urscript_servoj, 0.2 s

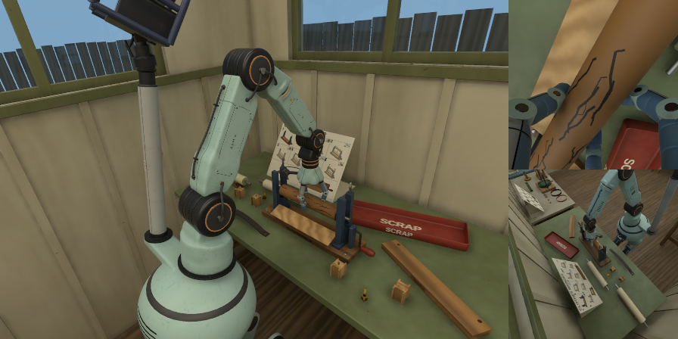R joints 3 13 120 0 37 -3, 382 -21 134, 0 -1 -100, 100 0 0, 50, tips 0 -34 152, 27 17 146, -27 17 146. Torso joints 208. Base. Camera -347 -580 740, 57 68 -45, 74 -67 -8
servoj([0.0496, 0.2279, 2.0972, 0.0044, 0.6392, -0.0494])
rq_move(166)
set_thumb([0.000, -0.034, 0.152])
set_index([0.027, 0.017, 0.146])
set_middle([-0.027, 0.017, 0.146])
set_torso([0.208])
set_base([0.000, 0.000, 0.0000])

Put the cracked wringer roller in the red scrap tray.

servoj([0.0507, 0.1402, 2.0578, 0.0040, 0.7697, -0.0499])
rq_move(193)
set_thumb([0.000, -0.010, 0.145])
set_index([0.018, -0.001, 0.140])
set_middle([-0.019, -0.001, 0.140])
